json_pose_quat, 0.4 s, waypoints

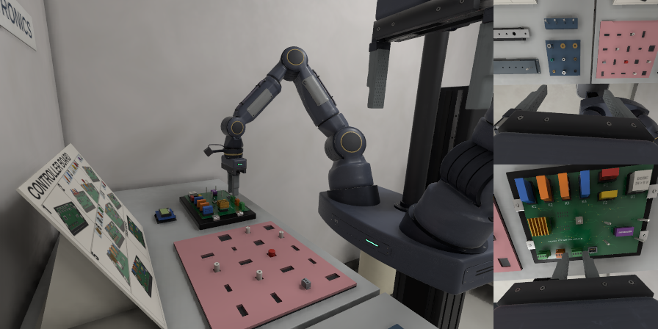R 419 -330 60, 0 0 -100, 10 -99 0, 26. L 392 289 358, 0 0 -100, 0 -100 0, 110. Base. Camera 686 510 347, -35 -91 -21, -94 35 1
{"right": {"position": [0.419, -0.330, 0.060], "rotation": [0.002, -0.999, -0.051, -0.001], "gripper": 0.026}, "left": {"position": [0.392, 0.289, 0.358], "rotation": [0.000, -1.000, 0.000, 0.001], "gripper": 0.110}, "base": [0.000, 0.000, 0.000]}

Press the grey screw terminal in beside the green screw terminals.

{"right": {"position": [0.418, -0.252, 0.083], "gripper": 0.032}}
